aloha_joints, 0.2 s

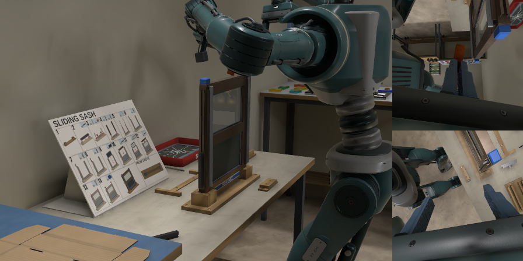R joints 128 71 -90 130 133 -91 -8, 276 -197 471, -1 35 -94, 96 -26 -11, 83. L joints 99 88 -79 136 140 -63 120, 279 163 443, 0 -80 -60, 96 -16 22, 4. Torso joints 430. Base. Camera -308 1478 558, 45 -87 -21, -89 -46 0
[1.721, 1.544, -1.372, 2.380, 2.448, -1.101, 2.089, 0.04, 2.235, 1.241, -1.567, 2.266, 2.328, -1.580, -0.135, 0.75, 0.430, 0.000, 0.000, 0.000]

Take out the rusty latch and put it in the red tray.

[1.824, 1.309, -1.442, 2.436, 2.292, -0.950, 1.991, 0.00, 2.190, 1.283, -1.570, 2.306, 2.395, -1.343, 0.008, 1.00, 0.430, 0.000, 0.000, 0.000]
